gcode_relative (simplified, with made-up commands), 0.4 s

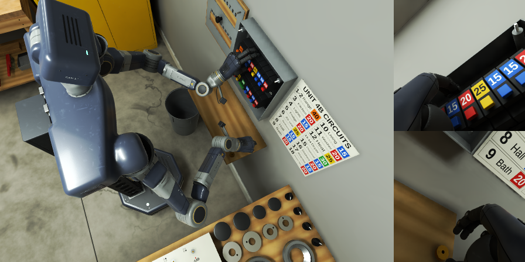R 551 -236 928, 18 -3 -98, 96 -20 18, 39, tips 15 20 124, 23 73 126, 6 73 126, -10 40 66, -22 39 59. L 650 7 1266, 100 -3 -1, -1 1 -100, 68, tips 14 -1 124, 24 -84 125, 7 -84 124, -10 -43 56, -22 -42 51. Base. Camera 141 -443 1989, 20 34 -92, 90 -44 3

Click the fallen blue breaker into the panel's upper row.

T1 G91 G1 X2.6 Y-0.4 Z-1.6 A0.0 B0.0 C0.0 S38.3
T2 G91 G1 X-16.4 Y-0.9 Z-0.4 A0.0 B0.0 C0.0 S53.3
T2 M100 (thumb) -0.3 0.4 1.2
M100 (base) 0.6 -0.1 0.0
